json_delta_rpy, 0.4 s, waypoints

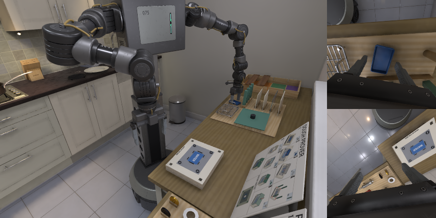R 490 -258 1003, 0 0 -100, 0 100 0, 110. L 169 654 776, 0 0 -100, -9 100 0, 78. Base. Camera 1005 -472 1413, -78 42 -47, 50 86 -6

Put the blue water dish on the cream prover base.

{"right": {"position": {"x": 0.1, "y": -0.2, "z": 0.0}}, "left": {"position": {"x": 0.4, "y": -0.1, "z": -10.4}, "rotation": {"roll": 0.1, "pitch": -0.1, "yaw": 0.0}}}
